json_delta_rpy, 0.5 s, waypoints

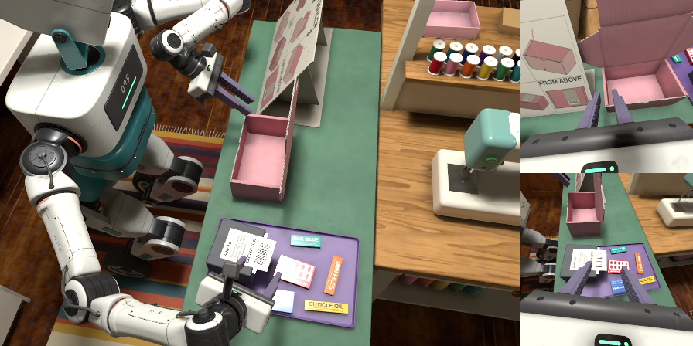R 540 -366 156, 16 65 -74, 97 -25 -1, 70. L 426 76 133, 69 2 -72, 3 -100 0, 28. Base. Camera 608 -613 1016, -11 48 -87, 98 18 -2

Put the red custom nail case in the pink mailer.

{"right": {"position": {"x": 0.6, "y": 0.3, "z": -0.3}, "rotation": {"roll": -0.2, "pitch": 0.0, "yaw": -0.1}}, "left": {"position": {"x": 36.7, "y": 3.2, "z": -53.8}, "rotation": {"roll": 0.0, "pitch": 0.0, "yaw": -0.1}}, "base": {"forward": -0.2, "left": 0.0, "turn_left": 0.0}}
